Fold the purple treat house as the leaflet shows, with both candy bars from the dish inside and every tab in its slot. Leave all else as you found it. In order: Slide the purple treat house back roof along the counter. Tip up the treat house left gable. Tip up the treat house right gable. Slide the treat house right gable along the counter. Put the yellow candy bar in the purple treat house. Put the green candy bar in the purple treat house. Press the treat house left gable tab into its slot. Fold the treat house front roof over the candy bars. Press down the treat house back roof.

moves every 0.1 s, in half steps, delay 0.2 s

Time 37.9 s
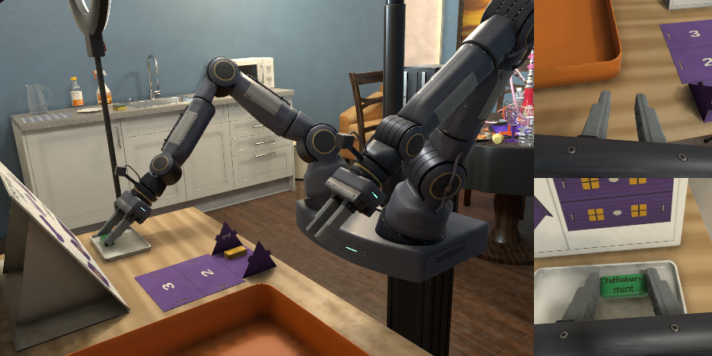C517 R388613519434562456445500583049e467522586 L512588441430567474466500594026e611501479

R572448477
R597474467e553458481
R608494462
R610498460
R608498459
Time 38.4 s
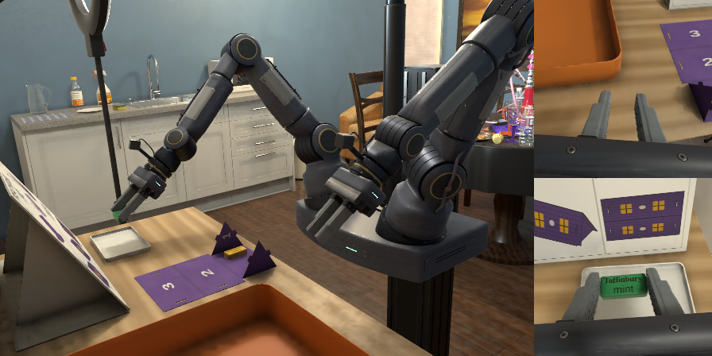C517 R405600513435562456445500583049e481509582 L512588441430567474466500594026e611501478

R610498460
R610498460
R611498459
R608498459
R607498460
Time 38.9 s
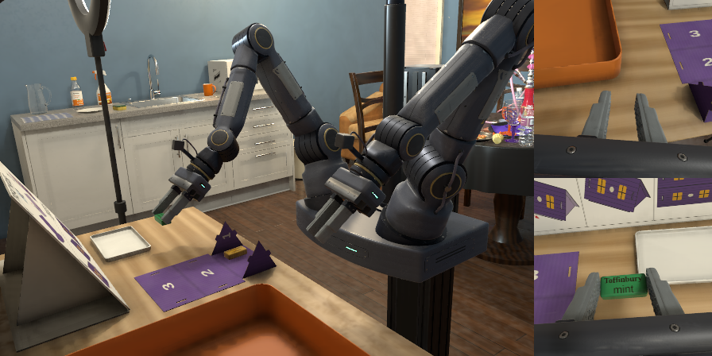C517 R433600503434561456445500583049e489505577 L512588440430567474466500594026e611501478

R608498462
R608498462
R610498460500498500500
R605500461
R591510466
